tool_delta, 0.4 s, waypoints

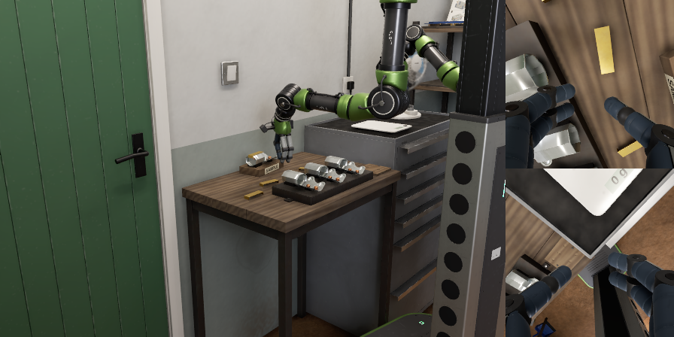R 558 273 1945, 0 100 0, 100 0 4, 39, tips 0 -29 145, 12 28 146, -12 28 146. L 98 454 1705, 2 100 0, -34 0 94, 31, tips 0 25 145, 12 -24 146, -12 -24 147. Base. Camera 558, -1 28 96, 100 2 0

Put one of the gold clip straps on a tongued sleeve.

R500500500500500500499t500500500i500499500m500499500 L545518555500501469501t500500500i500500501m500500500 B500500500
